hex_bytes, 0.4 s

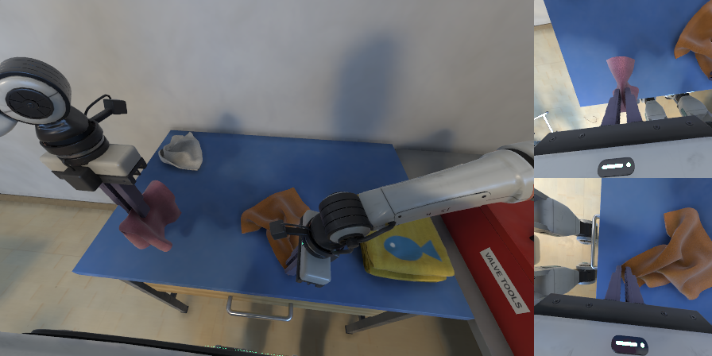R 60 517 165, -21 98 4, 17 -1 99, 9. L -275 372 237, 0 100 0, 99 0 -10, 11. Base. Head 6 49. Camera 1317, 0 75 66, 100 0 0

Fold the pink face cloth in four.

8A184270280B7F27CFD68800800800800800800F32800800800800800
